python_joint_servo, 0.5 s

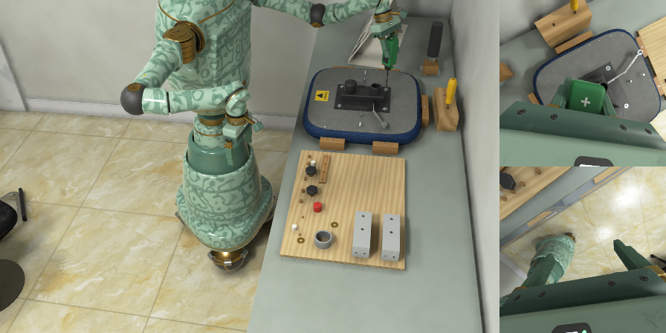R joints 94 87 -90 123 121 -105 69, 358 -407 202, -1 0 -100, 0 -100 0, 110. L joints 62 27 -21 78 86 -123 34, 640 290 237, 38 -17 -91, -42 -91 0, 42. Torso joints 331. Base. Camera 1085 -1614 1367, -38 65 -66, 89 45 -6
right.servo_j([1.633, 1.521, -1.575, 2.146, 2.117, -1.840, 1.204])
right.gripper.move(0.110)
left.servo_j([1.077, 0.464, -0.359, 1.357, 1.492, -2.139, 0.590])
left.gripper.move(0.042)
torso.move(0.331)
base.move(0.000, 0.000, 0.000)

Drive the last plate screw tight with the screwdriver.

right.servo_j([1.634, 1.519, -1.575, 2.144, 2.119, -1.843, 1.205])
left.servo_j([1.067, 0.462, -0.358, 1.351, 1.480, -2.122, 0.568])
left.gripper.move(0.001)
